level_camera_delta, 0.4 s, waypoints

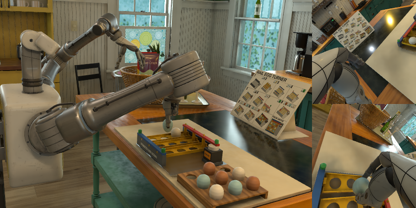R 68 434 1296, 0 100 -1, 6 1 100, 23, tips 14 23 134, 17 76 136, 7 49 68, -11 47 60. L -117 266 1614, 0 100 0, -99 0 -12, 104, tips 9 10 133, 25 -112 135, 6 -113 135, -11 -113 131. Base. Camera 561, 1 27 96, 100 -4 0

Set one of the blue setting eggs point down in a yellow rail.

R493530528501500500485t501514497i502485497m500500500r500499500 L500500500 B500500500
